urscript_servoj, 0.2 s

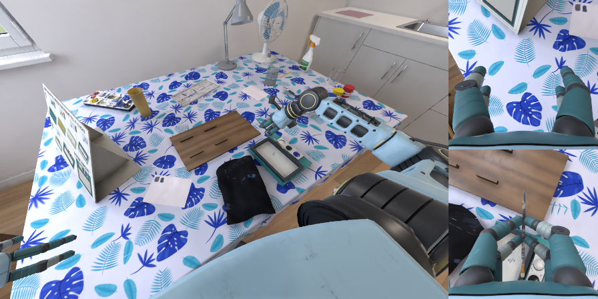R joints -24 72 23 110 84 -63 70, 469 -404 108, 46 27 -85, 50 -87 0, 0, tips 19 -7 130, 19 9 130, -19 8 130, -19 -9 131. L joints -2 146 -43 140 47 9 148, 351 360 122, 46 -21 -86, -42 -91 0, 112, tips 19 66 131, 19 -66 131, -19 -66 131, -19 66 131. Torso joints 623. Base. Head -26 52. Camera 119 -34 566, 55 -27 -79, -44 -90 0
servoj([-0.4213, 1.2532, 0.4058, 1.9212, 1.4695, -1.1011, 1.2233]) # right
rq_move(255) # right
set_thumb([0.019, -0.007, 0.130]) # right
set_index([0.019, 0.009, 0.130]) # right
set_middle([-0.019, 0.008, 0.130]) # right
set_ring([-0.019, -0.009, 0.131]) # right
servoj([-0.0317, 2.5527, -0.7455, 2.4438, 0.8223, 0.1525, 2.5899]) # left
rq_move(0) # left
set_thumb([0.019, 0.066, 0.131]) # left
set_index([0.019, -0.066, 0.131]) # left
set_middle([-0.019, -0.066, 0.131]) # left
set_ring([-0.019, 0.066, 0.131]) # left
set_torso([0.623])
set_base([0.000, 0.000, 0.0000])
set_head([-0.4538, 0.9090])

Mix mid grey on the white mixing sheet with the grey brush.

servoj([-0.4242, 1.2265, 0.4227, 1.8347, 1.4942, -1.1157, 1.1142]) # right
set_thumb([0.019, 0.002, 0.126]) # right
set_index([0.019, -0.009, 0.121]) # right
set_middle([-0.019, -0.010, 0.121]) # right
set_ring([-0.019, 0.010, 0.122]) # right
servoj([-0.0325, 2.5523, -0.7446, 2.4434, 0.8225, 0.1516, 2.5902]) # left
set_base([0.000, 0.000, -0.0001])
